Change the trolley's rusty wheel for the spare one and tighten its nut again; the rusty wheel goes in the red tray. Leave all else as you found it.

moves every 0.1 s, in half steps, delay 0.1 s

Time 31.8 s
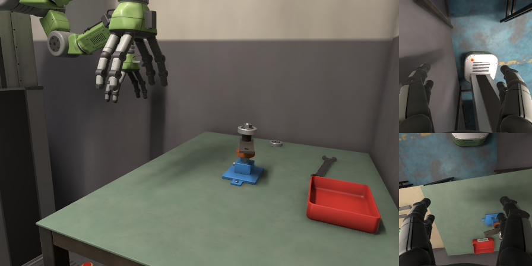C514 R466511397500600500552500586126t518426647i518574647m482574647r482426647e394463420 L436532498500600500448500414126t518574647i518426647m482426647r482574647e368487530

R498498500 L498500500
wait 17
R497500503500498500500 L496498501500502500500t500499500i500501500m500501500r500499500
R491506513500486500500t500506500i500494500m500494500r500506500 L496498499500514500500t500494500i500506500m500506500r500494500
R486514526500470500500t500512500i500489500m500489500r500511500 L495498495500530500500t500488500i500512500m500512500r500488500
R477528549500446500500t500511500i500489500m500489500r500511500 L494496491500554500500t500489500i500512500m500512500r500488500
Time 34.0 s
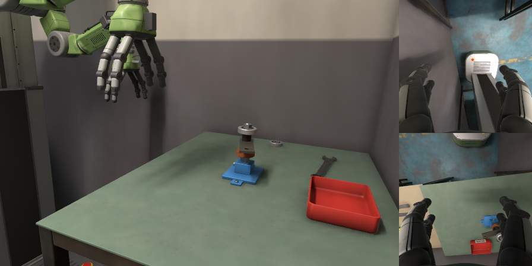C514 R466512399500600500546500589125t518430647i518570647m482570647r482430647e394464420 L436532498500600500443500418124t518570647i518430647m482430647r482570647e368487530

R470540569500424500500t500509499i500489499m500489499r500511499 L493494489500574500500t500491500i500511500m500511500r500489500
R465546581500410500500t500506500i500489500m500489500r500511500 L493494487500586500500t500494500i500511500m500511500r500489500
R463546583500406500500t500505500i500489500m500489500r500511500e477518524 L490496486500592500500t500495500i500511500m500511500r500489500e510520498
R465546581502408500500t500506500i500488500m500488500r500512500e458526537 L490496486498594500500t500495500i500511500m500511500r500489500e510520498
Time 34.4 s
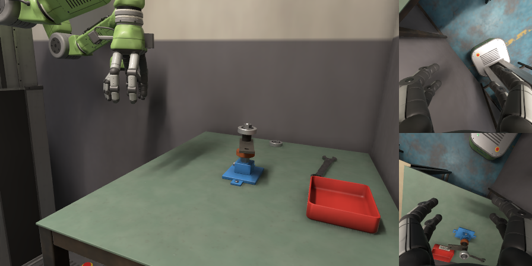C514 R460520413500600500492500600098t518442647i518556647m482556647r482444647e386471427 L435531495500600500409500459098t518558647i518445647m482445647r482555647e369489531

R468544576502414500500t500507500i500489498m500489498r500511498 L492494485498594500500t500493500i500511498m500511498r500489498e510516498
R473536558500434500500t500508500i500489494m500489494r500511494 L492494485500592500500t500492499i500511493m500511493r500489493e508506498
R483522539500456500500t500508500i500488488m500488488r500512488 L492494485500594500500t500491499i500512488m500512488r500488488e506498500
R490510519502478500500t500508498i500487486m500487486r500513486 L492496485500594500500t500491498i500512486m500512486r500488486e504496501
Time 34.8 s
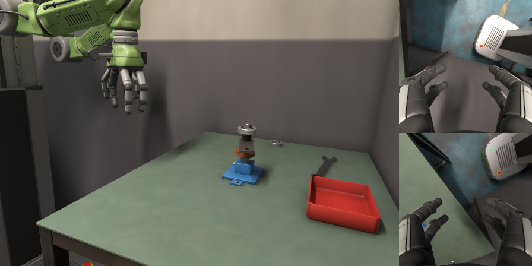C514 R454529427500600500441500581075t518450647i518541643m482541643r482459643e379476434 L433530492500600500404500526075t518550646i518459643m482459643r482541643e371492530

Rt500509494i500490489m500490489r500510489 L492496485500592500500t500491495i500511490m500511490r500489490e504498501
R498498499500500500500t500509491i500497495m500497495r500503495 L490496484500592500500t500491492i500511495m500511495r500489495e504498501
Rt500510488i500498498m500498498r500502498 L490494486500594500500t500490488i500509498m500509498r500491498e504498501
Rt500512492i500496499m500496499r500504499 L490494486500594500500t500489489i500506499m500506499r500494499e506498499
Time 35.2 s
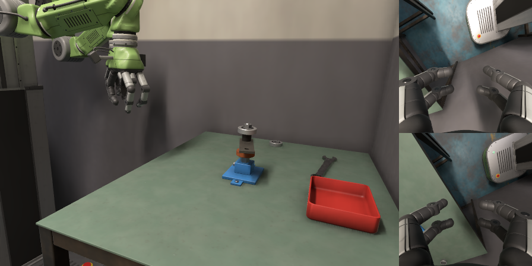C514 R454530429500600500436500577052t518462640i518530631m482530631r482470631e377476435 L432529489500600500441500581049t518538640i518473631m482473631r482527631e372491531

Rt500513499i500486495m500486495r500514495 L490496486500592500500t500491493i500504500m500504500r500496500e506498499
Rt500498500i500499500m500499500r500501500 L490496486500592500500t500493497i500502500m500502500r500498500e506496499
Rt500499496i500503501m500503501r500497501 L492494485500592500500t500493499e506498499
Rt500502495i500504502m500504502r500496502 L492494485500594500500t500497498i500507497m500507497r500493497e506498499
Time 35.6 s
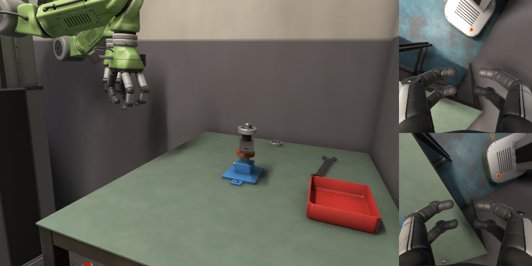C514 R454530429500600500436500577040t518469634i518525630m482525630r482475630e377476435 L430528486500600500513500599032t518525631i518478631m482478631r482522631e373491531

Rt500502496i500504501m500504501r500496501e502502500 L490496486500594500500t500498500i500501500m500501500r500499500e506494499
Re502504500 L490496486500592500500t500498499i500503499m500503499r500497499e504492499
L490496486500594500500t500498500i500497501m500497501r500503501e506498499
Re502504500 L490494486500594500500t500499500e507498496
